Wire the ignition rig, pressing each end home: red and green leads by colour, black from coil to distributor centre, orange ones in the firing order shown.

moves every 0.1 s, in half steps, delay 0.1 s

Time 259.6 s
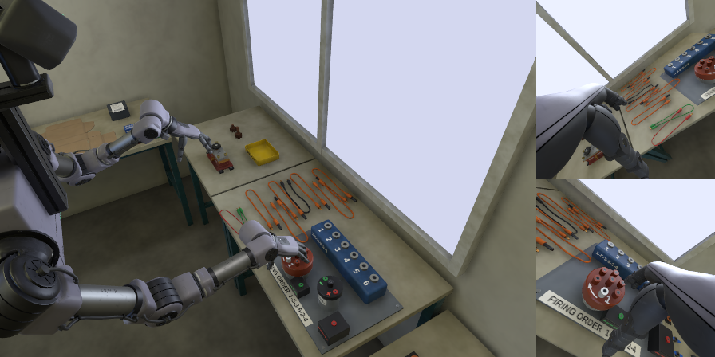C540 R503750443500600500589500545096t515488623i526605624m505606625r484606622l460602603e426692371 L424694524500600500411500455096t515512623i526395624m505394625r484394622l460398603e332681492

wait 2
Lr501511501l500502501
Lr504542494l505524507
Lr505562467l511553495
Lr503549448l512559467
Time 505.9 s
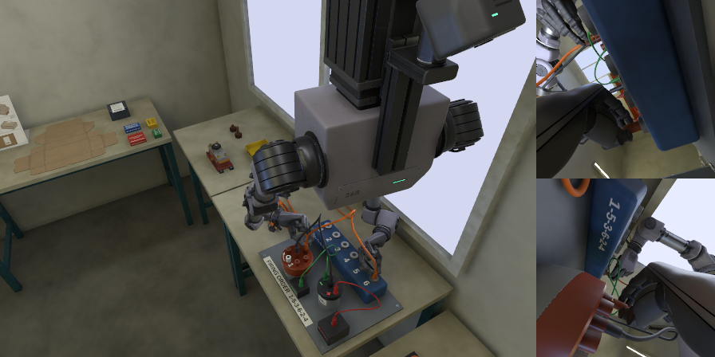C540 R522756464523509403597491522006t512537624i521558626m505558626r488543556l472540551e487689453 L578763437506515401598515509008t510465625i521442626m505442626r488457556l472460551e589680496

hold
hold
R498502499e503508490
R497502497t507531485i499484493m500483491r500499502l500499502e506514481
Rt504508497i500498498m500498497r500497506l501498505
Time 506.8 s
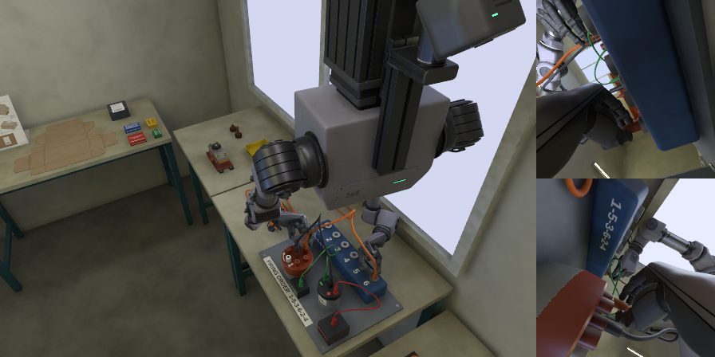C540 R522755465523509403597494522021t515529624i522566625m505565625r489541564l473538558e489692449 L578763437506515401598515509008t510465625i521442626m505442626r488457556l472460551e589680496

R494490516497500510500t500499500
R495492512t499501500i500499500m500499500
R496496505500500503500
R499500502499500502500
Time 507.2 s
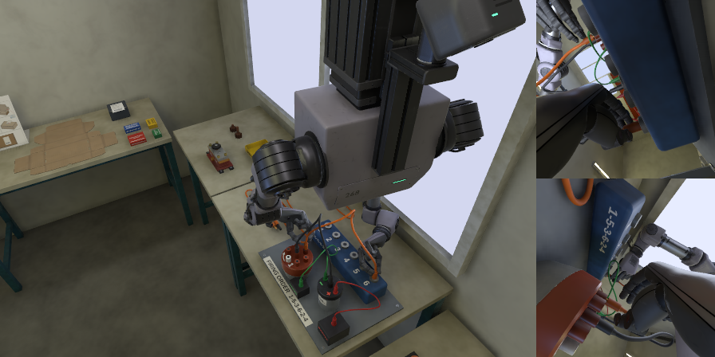C540 R521753467523509403597500523026t515527624i522567625m505567625r489540566l473538560e489693448 L578763437506515401598515509008t510465625i521442626m505442626r488457556l472460551e589680496

hold
R499500502
hold
hold
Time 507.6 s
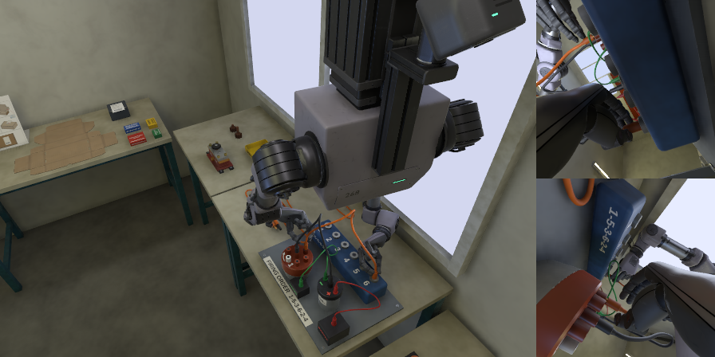C540 R521753467523508403597501523025t515527624i522567625m505567625r489540566l473538560e489693449 L578763437506515401598515509008t510465625i521442626m505442626r488457556l472460551e589680496

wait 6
R501502498t500503500i500496500m500497500
Rt500505500i500495500m500495500
Ri500495500
Rt500504500i500495500m500495500
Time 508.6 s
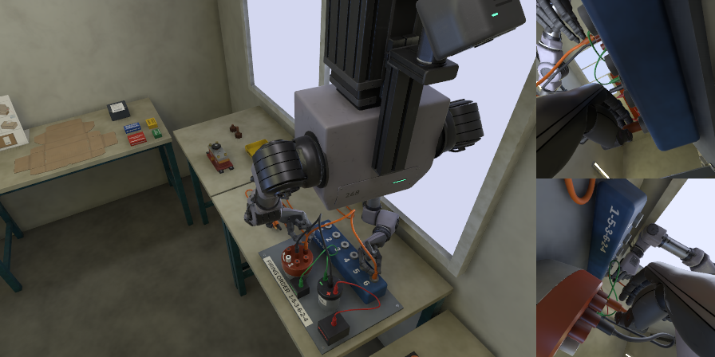C540 R521754467523508403597501523018t515530624i522563625m505563625r489540566l473538560e489693448 L578763437506515401598515509008t510465625i521442626m505442626r488457556l472460551e589680496

Rt500504500i500495500m500495500
Rt500504500i499495500m500495500
Rt500504500i499494500m500495500
Rt500504500i499494500m500495500
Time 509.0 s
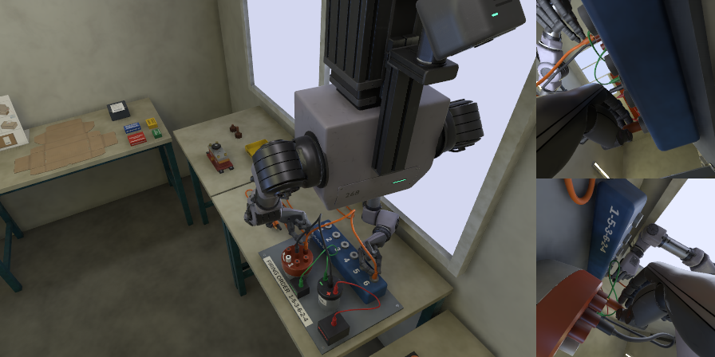C540 R521754467523508403597501523007t515535624i521557626m505557625r489540566l473538560e489693448 L578763437506515401598515509008t510465625i521442626m505442626r488457556l472460551e589680496

R498504499t500505500i500495500m500495500
R501508496t500505500i500499499m500496500
R500512494t500505500m500497500
R498512496t501508497i500494498m500496498l500500499
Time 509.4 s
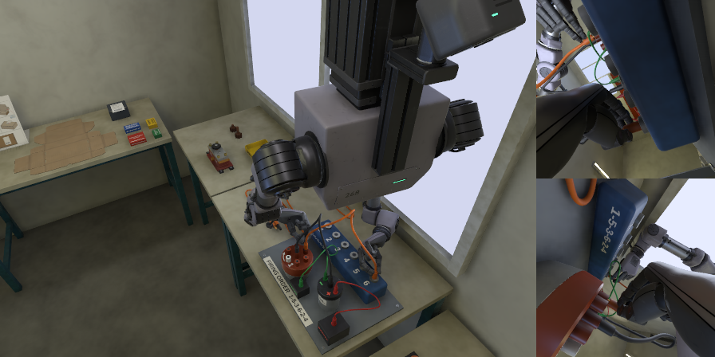C540 R521755467523508403597501523000t515540625i521553625m505551625r489540566l473538560e489692449 L578763437506515401598515509008t510465625i521442626m505442626r488457556l472460551e589680496

R498510496t503523489i499485495m500490494r500501498l500500498
R497510495t506538477i498477489m500482488r500500497l500500497
Rt507541472i498474486m500480486r500500497
Rt507536477i498475488m500483489r500500497l500500498
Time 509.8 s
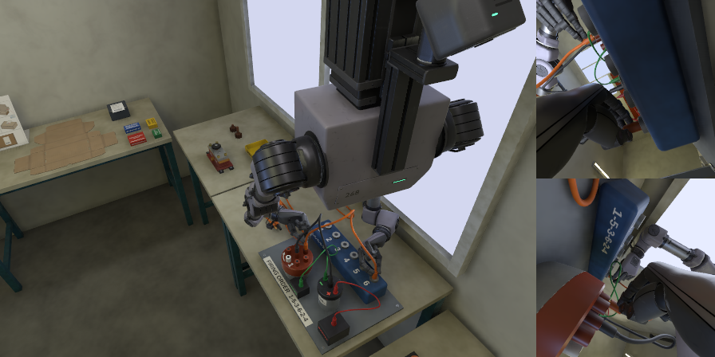C540 R521755467523508403597500523000t514546622i521552626m505548623r489540563l473538557e488689453 L578763437506515401598515509008t510465625i521442626m505442626r488457556l472460551e589680496

Rt506530482i498478490m500486492r500500497l500500498
Rt505525486i498480491m500489493r500500497l500500498
R500504494t504521489i499482492m500491494r500501498l500500498
Rt503516492i499487494m500495496r500501500l500500499e498492509
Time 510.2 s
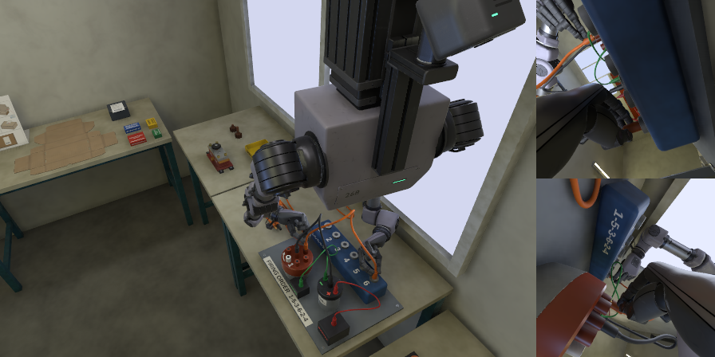C540 R521756467523509403597500523000t514546622i521552626m505547623r489540560l473538555e487689454 L578763437506515401598515509008t510465625i521442626m505442626r488457556l472460551e589680496

R498502496t502501498i500500498m500506500r500500503l500500502e494484519
Rt501486501i501511500m500516502r500499506l500500505e494484519
Rt500482502i501515500m500518503r500499506
R502496501m500516503l500500503e492476528
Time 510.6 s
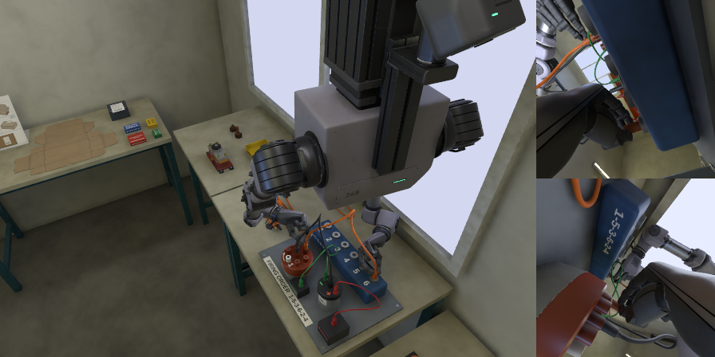C540 R521756467523508403597501523003t516538623i521557625m505556623r489540564l473538558e486686456 L578763437506515401598515509008t510465625i521442626m505442626r488457556l472460551e589680496

R502486504503500500500i501506500
R499482507m500501500
hold
R500498500
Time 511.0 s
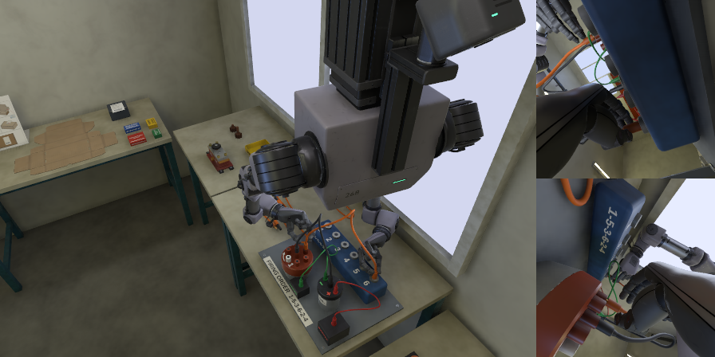C540 R521754467523509403597500523025t515527624i522567626m505567625r489540566l473538559e484678465 L578763437506515401598515509008t510465625i521442626m505442626r488457556l472460551e589680496

hold
hold
hold
R500500494
R502498489
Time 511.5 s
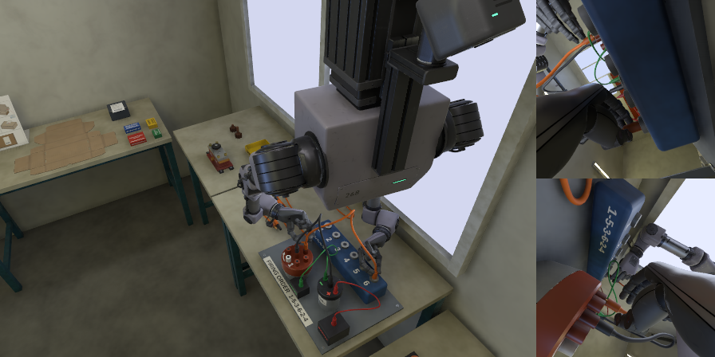C540 R521753467523509403597500523025t515527624i522567626m505567625r489540566l473538559e484677465 L578763437506515401598515509008t510465625i521442626m505442626r488457556l472460551e589680496

R503496487
R503496487
hold
hold
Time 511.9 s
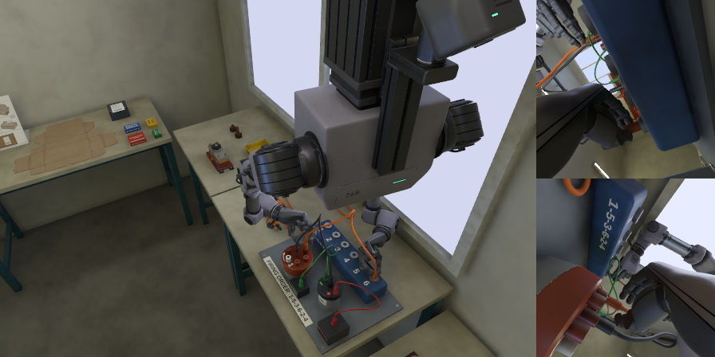C540 R522753465523509403597500523025t515527624i522567626m505567625r489540566l473538559e483674468 L578763437506515401598515509008t510465625i521442626m505442626r488457556l472460551e589680496

hold
Rt500504500i500496500m500496500
Rt500505500i499494500m500495500
Rt500505500m500495500
Rt500504500i499494500m500495500
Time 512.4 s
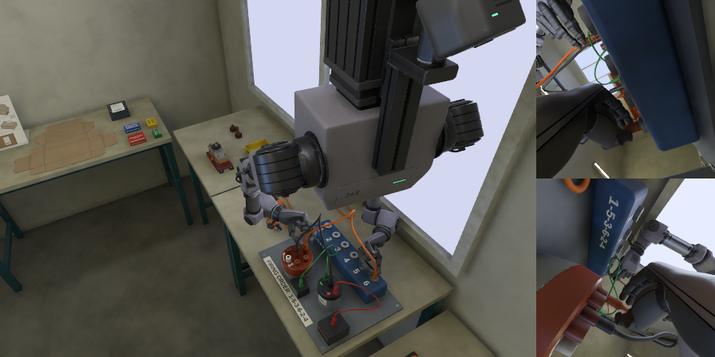C540 R522753464523510403597500523021t515529624i522565626m505565625r489540566l473538559e483673469 L578763437506515401598515509008t510465625i521442626m505442626r488457556l472460551e589680496

Rt500504500i499494500m500495500
Rt500504500i500499500m500495500
Rt500504500i500500499m500495500
R498500499t500499500m500495500
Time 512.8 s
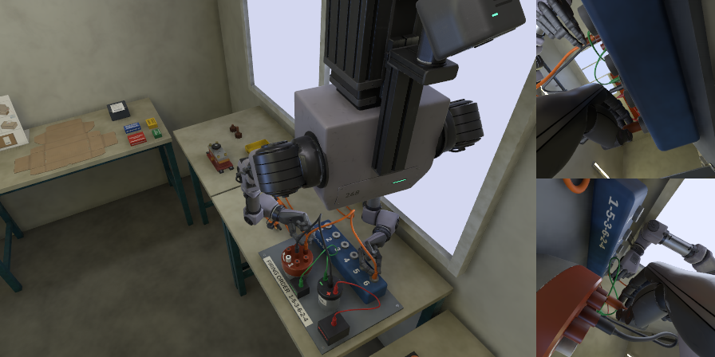C540 R522753464523510403597500523010t515534624i522560626m505557625r489540566l473538559e483673469 L578763437506515401598515509008t510465625i521442626m505442626r488457556l472460551e589680496

Rm500494500
Rm500493499
Rt501502500m500498499
Rt502514496i500494498m500494496r500500499l500500499
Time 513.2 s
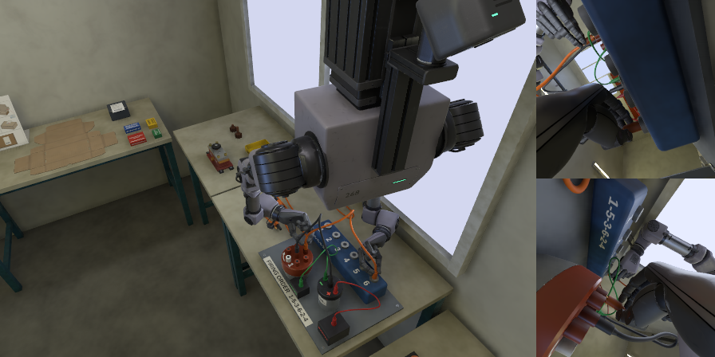C540 R522753465523510403597500523009t514533625i522560625m505554627r489540566l473538559e483673469 L578763437506515401598515509008t510465625i521442626m505442626r488457556l472460551e589680496

Rt503525491i499489496m500488493r500500497l500500497
Rt504532485i499485494m500484490
Rm500484491r500500497l500500497
Rr500500497l500500498
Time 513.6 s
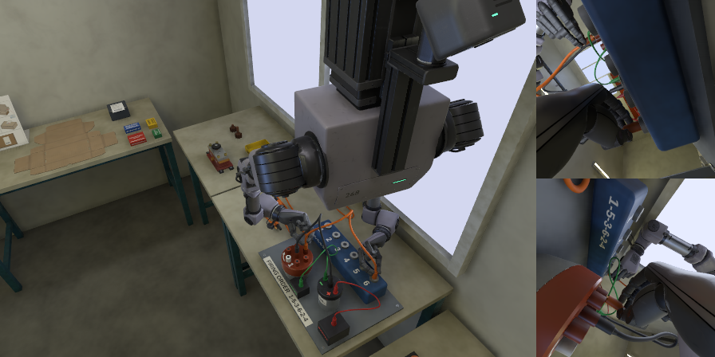C540 R522753464523509403597500523005t514536624i521557625m505554626r489540564l473538557e483673469 L578763437506515401598515509008t510465625i521442626m505442626r488457556l472460551e589680496

Rt504527488i499488495m500485492r500500497l500500498
Rt504529487i499487495m500484492r500500497l500500498
Rt505530486i499486495m500483491r500501497l500501498
Rr500501497l500501498
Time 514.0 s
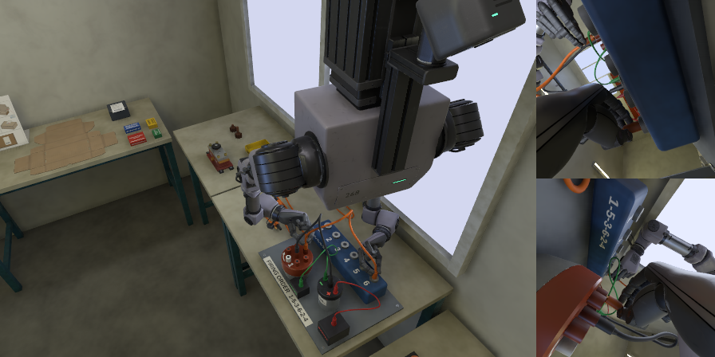C540 R522753464523509403597500523005t514536624i521557625m505554626r489540560l473538554e483673469 L578763437506515401598515509008t510465625i521442626m505442626r488457556l472460551e589680496

Rt505531486l500501498
Rr500501498
R498504499t507542476i498479490m500477486l500501499
R497508500t508545472i498477489m500475484r500502499
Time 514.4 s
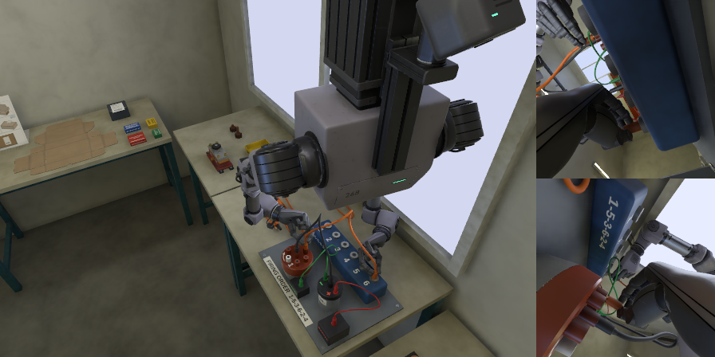C540 R522753464523510403597500523005t514536624i521557625m505554626r488541557l473539552e483673469 L578763437506515401598515509008t510465625i521442626m505442626r488457556l472460551e589680496

R496512502t508546472l500501499
R497514500t508546471i498477488m500475484
R498516499i498476488m500474484
hold
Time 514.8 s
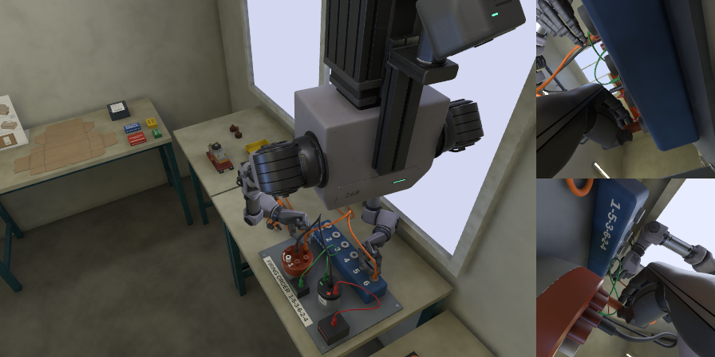C540 R522754465523509403597500523003t514537624i521557625m505554626r488543556l472540551e483676466 L578763437506515401598515509008t510465625i521442626m505442626r488457556l472460551e589680496

R498512499
R496514499t509547471
R496516499
hold
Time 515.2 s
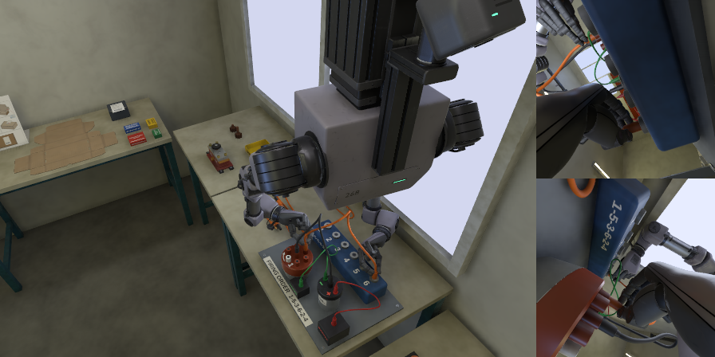C540 R522754465523508403597500523003t514537624i521556625m505553626r488543556l472540551e484678465 L578763437506515401598515509008t510465625i521442626m505442626r488457556l472460551e589680496

hold
hold
R500508497503500500500t508543475i498479490m500477485r500500501l500500501 L500508503501500498500t511455473i498523488m500524486r500500501l500500501
R501502496500500500500t504524489i499491496m500491493r500498504l500499504 L502502501500500500500t508474488i499511494m500511493r500502504l500502504
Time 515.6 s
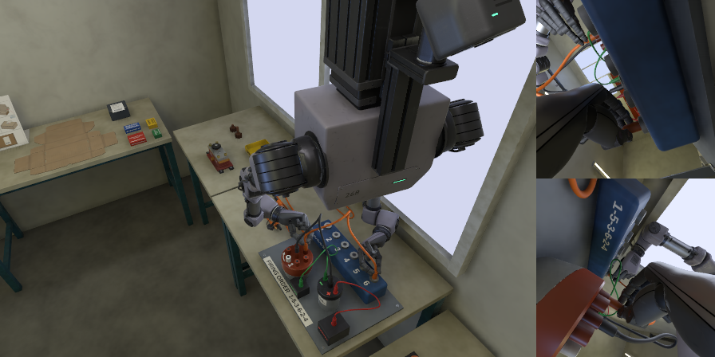C540 R522754465523508403597500523003t514537624i521556625m505553626r488543556l472540551e484679464 L578763437506515401598515509008t510465625i521442626m505442626r488457556l472460551e589680496

R503502497t502499498i501505499m500507498r500499505l500499504 L500502500t506500498i500496499m500496498r500502508l501503506
R501502498t501490500i501510500m500513499r500497507l501498506 L500502503t505509500i501491500m500491499r500500507l500501505
R499498507507500501500t502488501i501510501m500513500r500498507l500498506 L499500510t504510500i501491500m500491500r500501506l500501505
R496492517513500503500t502489501m500508501l500499504 L497498519t503510500m500493500
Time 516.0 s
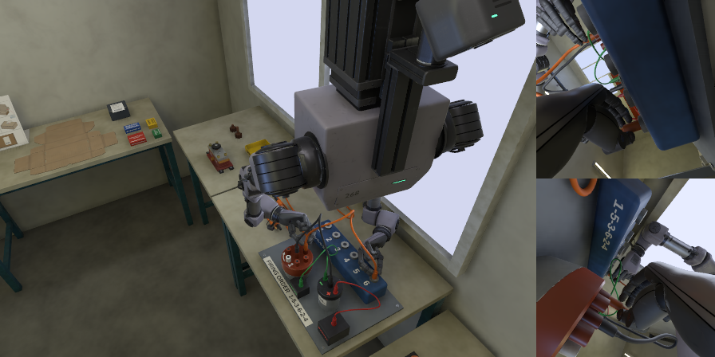C540 R522754465523507403597500523017t514531624i522564625m505563625r489540563l473538557e484678465 L579763438506515401598516509019t515469624i522435625m505435625r489459564l473462557e589680497

R494484532520500504500t500497500i500502500m500502500 L497494531t500503500i500498500m500498500
R492480538525500505500t500502500i500498500m500498500 L499490541500498500500t499501500i500499500m500499500
R492484530517498504500t500506500m500499500 L505482541496490502500
R495492515t501513498i500495499m500496499r500501498l500500498 L508474531492480503500
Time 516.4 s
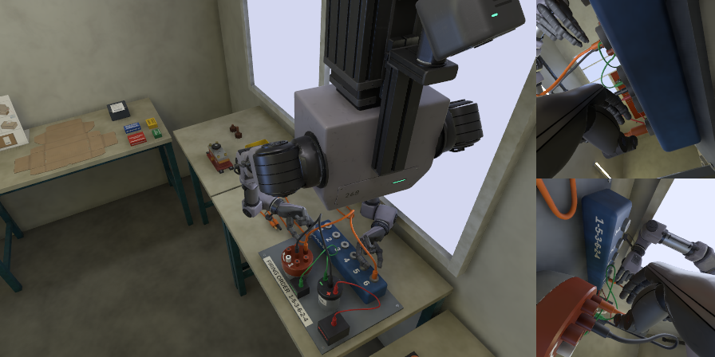C540 R521751471523522405597500523025t515527624i522567625m505567625r489540566l473537560e482668472 L578761444507515401598516510029t515475624i522431625m505431625r489460566l473463559e589678498

R499498502500496500500t500501500i500499500m500499500r500501500l500501500 L511464520489472504500
R497498503498494499500l500500501 L514454517485468503500
R498498506498492499500r500500501l500500501 L518446513479468503500
R498500506497492500500 L520442501473470501500
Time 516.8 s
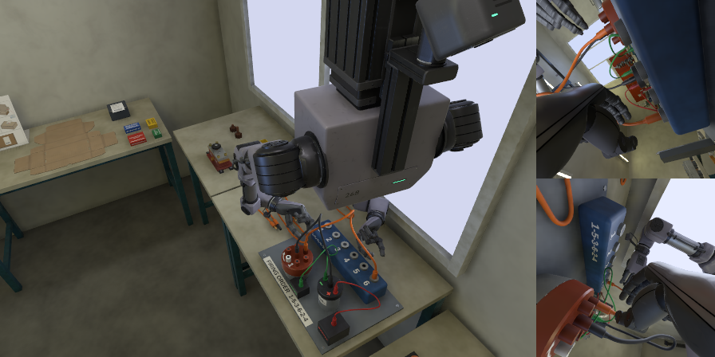C540 R520751473526522406596500526020t515530624i522565625m505565625r489541566l473538560e481665474 L582753449526507404594520527030t515475624i522431625m505431625r489460566l473463559e585674501

R498498506497492500500 L520438489470478498500
R498498506496492499500 L520434480466484494500
R499496507496492499500 L519434469464492490500
R499498507496492499500 L517432459464498487500
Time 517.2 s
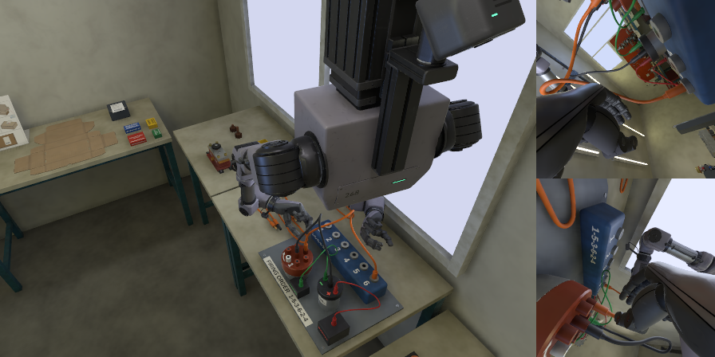C540 R520750474531520407595500532022t515529624i522565625m505565625r489540566l473538560e480665474 L586739447539486409590525535030t515475624i522431625m505431625r489460566l473463559e581671501

R498498509497492500500 L512432452465504486500
R497498510497492500500 L509432450465508486500
R497498510499490502500 L507432446465510483500
R495500509499490502500 L506430444466510481500
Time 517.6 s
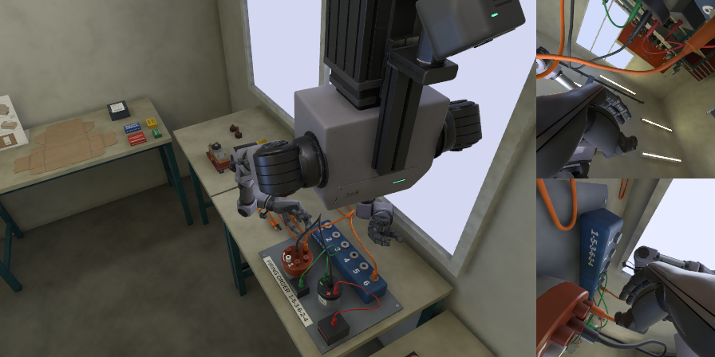C540 R520749476536518408593501537022t515529624i522565625m505565625r489540566l473538560e479665473 L588726438535463414593523528030t515475624i522431625m505431625r489460566l473463559e581670502

R494502510499490502500 L505428441467512480500
R494502513499490502500 L504428440469512478500
R494502513499490502500 L505428439469512478500
R492502512499490502500 L501428440470510480500
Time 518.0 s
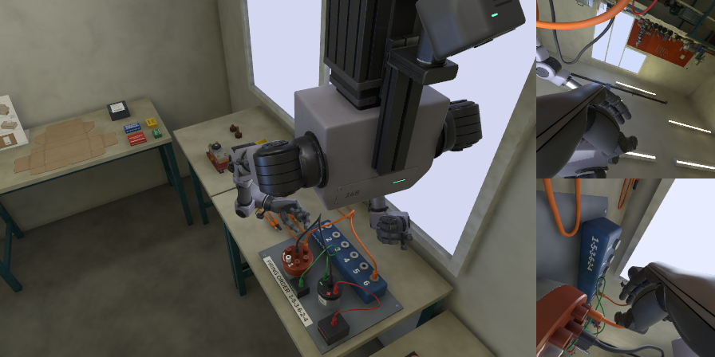C540 R519749478542518411590502543022t515529624i522565625m505565625r489540566l473538560e477665473 L589710427522440423598515516030t515475624i522431625m505431625r489460566l473463559e583671502

R492504512499490502500 L502424439470510480500
R492504512499490502500 L502424439470510480500
R491504513499490502500 L502422439469510478500
R491502513499490502500 L501424440470510477500
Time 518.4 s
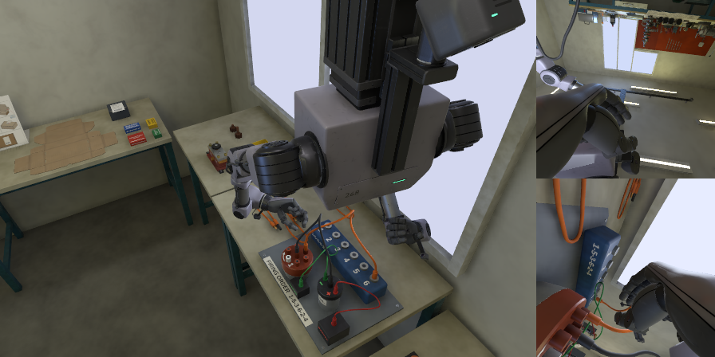C540 R518750481548517414587504549022t515529624i522565625m505565625r489540566l473538560e476666472 L589694415506423436600503507030t515475624i522431625m505431625r489460566l473463559e585675499

R493502515500490503500 L501420440470508477500
R494504513500490503500 L503422442471508478500
R493504515499488502500 L503420442470508477500
R492504512499488502500 L501420443470508477500
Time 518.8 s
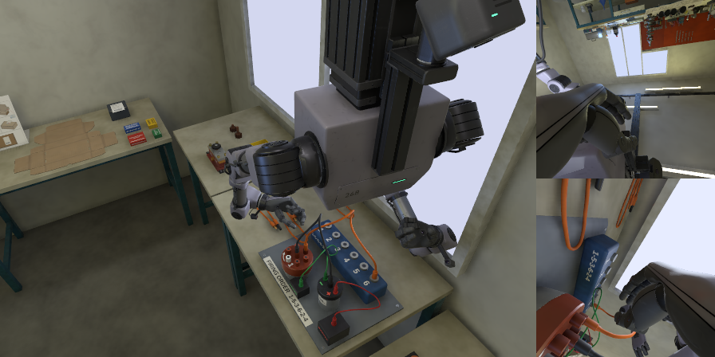C540 R516750484555518418583506556022t515529624i522565625m505565625r489540566l473538560e475666471 L589675402487411457599485501030t515475624i522431625m505431625r489460566l473463559e588683493

R492504512499490502500 L500422445471506478500
R491502513499490502500 L500420445469506478500
R492504512499490502500 L502420446469506478500
R494504513499490502500 L502420446470504477500
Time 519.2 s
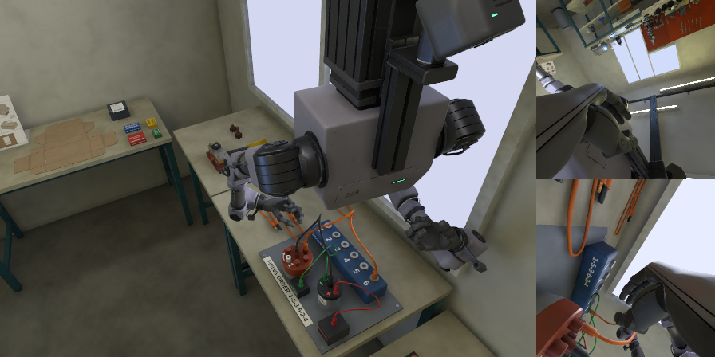C540 R515751487561517422578507562022t515529624i522565625m505565625r489540566l473538560e474667470 L588658391470407478595469501030t515475624i522431625m505431625r489460566l473463559e594694480

R493504515499490502500 L503420447470504477500
R492504512499490502500 L503422447470504477500
R492504512499490502500 L503420447470504477500
R494502510499490502500 L502420452471502478500
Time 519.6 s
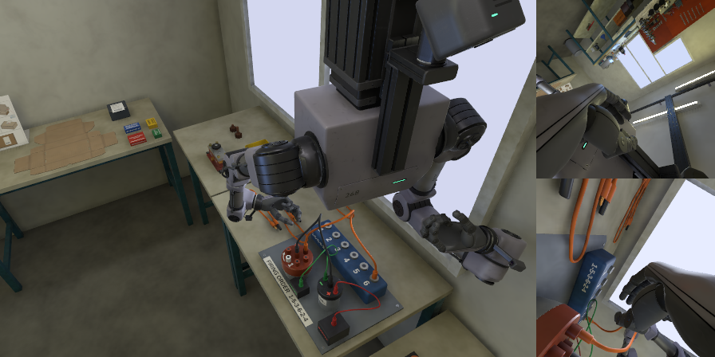C540 R513752490566517427573508568022t515529624i522565625m505565625r489540566l473538560e473668469 L588642381454411499589455506030t515475624i522431625m505431625r489460566l473463559e604705456

R494502513499490502500 L502416452470502477500
R493502515499490502500 L502414452471502475500
R492504512499490502500 L502416454473500477500
R492504512499490502500 L503418460476498479500
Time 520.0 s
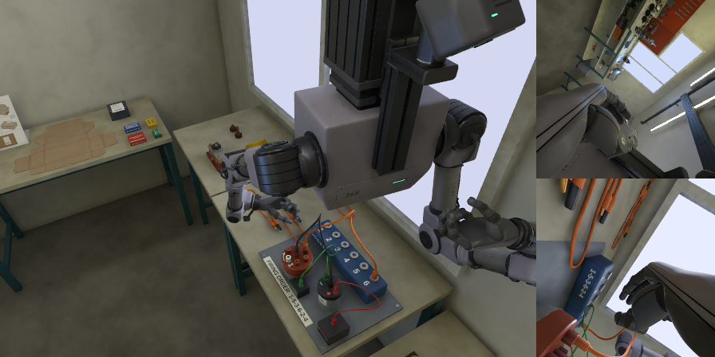C540 R512752493571517431568510572022t515529624i522565625m505565625r489540566l473538560e472668469 L588625372440422517580442516030t515475624i522431625m505431625r489460566l473463559e615706425

R492502512499490502500 L500426466480498480500
R495502509 L501436472483498483500
R496502507502494501500 L501450480488498487500
R498502506 L500462484491498489500
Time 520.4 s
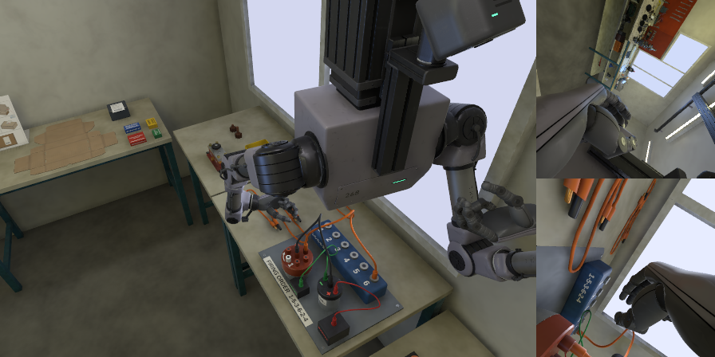C540 R511753495574517435564511576022t515529624i522565625m505565625r489540566l473538560e472668468 L588611366430434527571435526030t515475624i522431625m505431625r489460566l473463559e624697400

L501480493
L500492497498498499500
R500500500
hold
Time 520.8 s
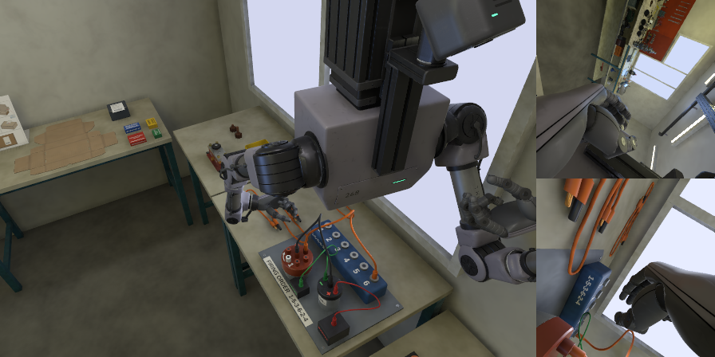C540 R511753496575517436563511577022t515529624i522565625m505565625r489540566l473538560e471668468 L588608365427438528568433528030t515475624i522431625m505431625r489460566l473463559e627692392

B500500501
B497497507
B492491519
B486484533
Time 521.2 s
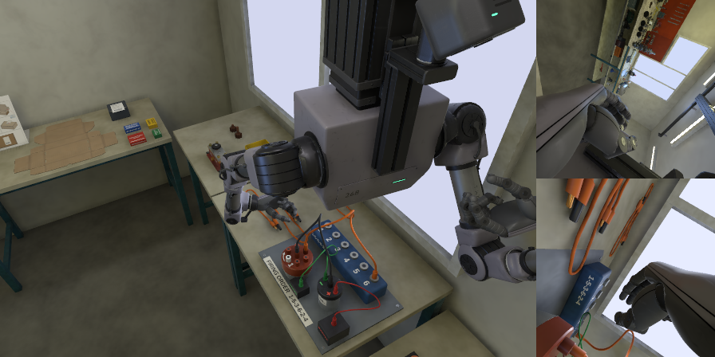C540 R509753495576517437562511578022t515529624i522565625m505565625r489540566l473538560e471668468 L588608365427438527568433529030t515475624i522431625m505431625r489460566l473463559e627692393

B481477547
B476472559
B472467569
B470464575
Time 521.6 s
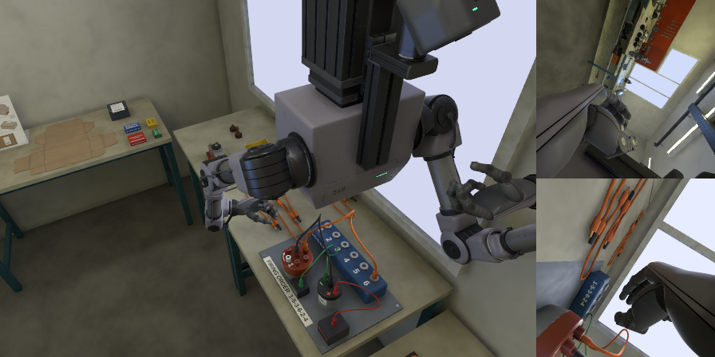C540 R489753493584518448551511586022t515529624i522565625m505565625r489540566l473538560e457668462 L585608375424438517563433538030t515475624i522431625m505431625r489460566l473463559e621692407

B469462578
B469460582
B469461580
B471464575
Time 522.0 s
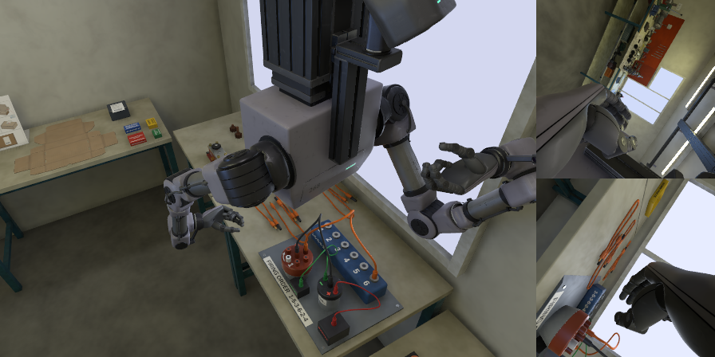C540 R461753486592518466533511594022t515529624i522565625m505565625r489540566l473538560e433668447 L578608389422438501555433550030t515475624i522431625m505431625r489460566l473463559e606692429

R503500500498500499500 B473468568
B477472558
B481477548
B487484534
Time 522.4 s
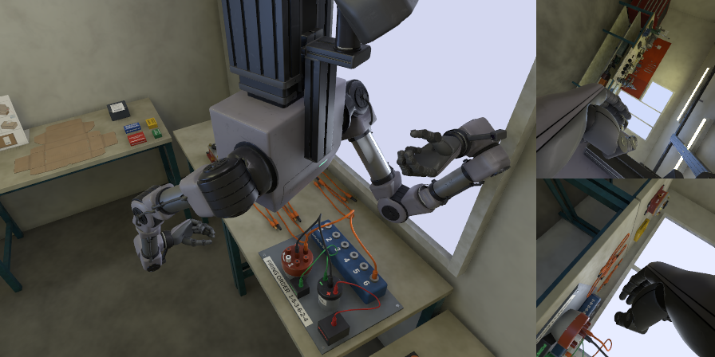C540 R433753471598517486512511599022t515529624i522565625m505565625r489540566l473538560e416668429 L568608401423437485543433560030t515475624i522431625m505431625r489460566l473463559e588692445

B492491521
B496497510
B495500510
B489500522
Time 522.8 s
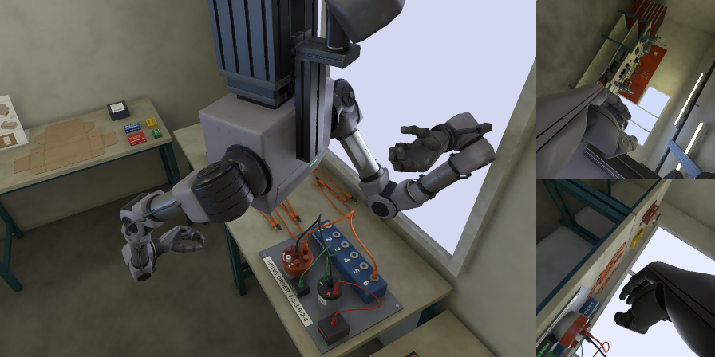C540 R427753467598517492507511599022t515529624i522565625m505565625r489540566l473538560e411668422 L565608404424437481540433563030t515475624i522431625m505431625r489460566l473463559e581692450

B482500537
B475499551
B470499561
B465498571
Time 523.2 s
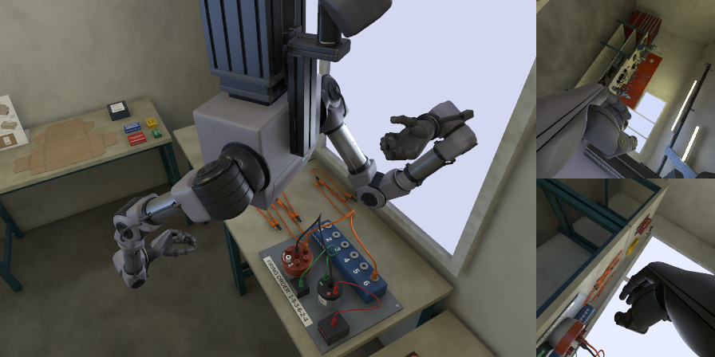C540 R418753463599517502496511599022t515529624i522565625m505565625r489540566l473538560e407668417 L562608417427438472532433567030t515475624i522431625m505431625r489460566l473463559e575692461

B462498577
B462497578
B462497579
B463498577
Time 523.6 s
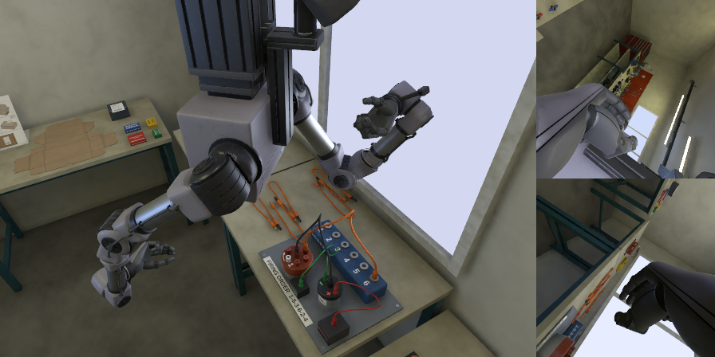C540 R403753454596517521477511597022t515529624i522565625m505565625r489540566l473538560e401668406 L554608436434438459519433572030t515475624i522431625m505431625r489460566l473463559e555692485

B465498573
B469498566
B474499555
B479499543
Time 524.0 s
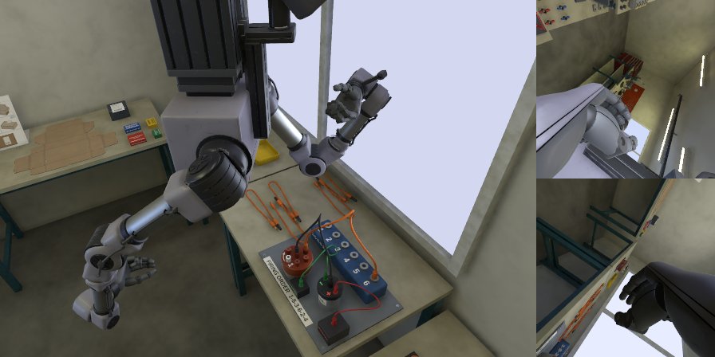C540 R388753440589517543455511589022t515529624i522565625m505565625r489540566l473538560e397668394 L539608457445437445502433574030t515475624i522431625m505431625r489460566l473463559e532692503

B485500529
B493500516
B498501509
B499504513
